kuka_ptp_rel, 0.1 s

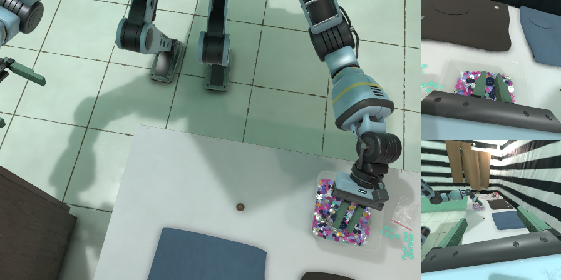R joints 63 23 7 108 102 -81 113, 564 -194 705, 24 97 -7, 94 -22 28, 110. L joints 52 30 19 81 -129 56 -35, 631 522 432, 74 -11 -67, -14 -99 1, 20. Torso joints 109. Camera 837 239 1376, -36 -7 -93, -19 98 -1

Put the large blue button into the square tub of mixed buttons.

L: PTP_REL {A1 0.03, A2 -0.02, A3 -0.03, A4 -0.13, A5 0.03, A6 -0.08, A7 -0.09}
L: GRIP(0.0)
